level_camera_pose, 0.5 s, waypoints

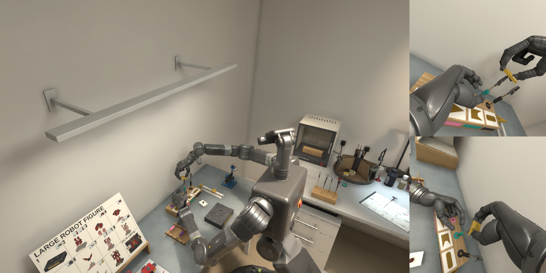R -134 1017 1293, -2 100 1, -98 -2 -22, 18, tips 15 32 124, 24 65 125, 8 65 124, -10 42 57, -22 42 52. L -139 1105 1256, 30 16 94, 95 2 -31, 22, tips 15 -29 125, 24 -66 126, 7 -65 126, -10 -40 66, -21 -39 60. Base. Camera 1961, 0 48 87, 100 0 0
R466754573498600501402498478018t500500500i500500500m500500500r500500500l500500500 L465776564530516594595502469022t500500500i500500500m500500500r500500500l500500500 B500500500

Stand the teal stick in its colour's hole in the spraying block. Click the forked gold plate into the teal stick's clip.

R467759573500600500402500478003t506540479i496480492m497480491r500501499 L462774557533516593594502467022i500499500m500499500r500499499 B500499500
